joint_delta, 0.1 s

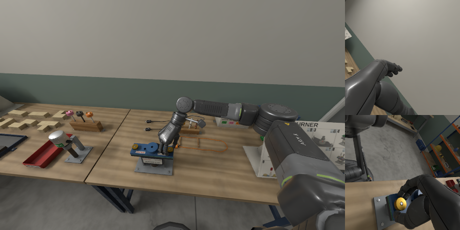R joints 84 41 -89 97 118 -71 -68, 394 -97 972, 0 0 -100, -47 88 0, 32, tips 15 24 124, 24 71 125, 6 70 125, -10 40 63, -21 39 57. L joints 24 119 34 142 -115 51 -19, 332 184 1448, 71 -70 -8, -70 -68 -19, 96, tips 15 12 123, 21 -106 124, 4 -106 125, -13 -107 122, -28 -104 102. Torso joints 333. Base. Head -15 38. Camera 81 -22 1437, 75 -20 -63, -26 -97 0

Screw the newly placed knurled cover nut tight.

R502420502407530344284498t500502500i500498500m500498500r500500503l500500502 L500499500501499500501500 B500500500
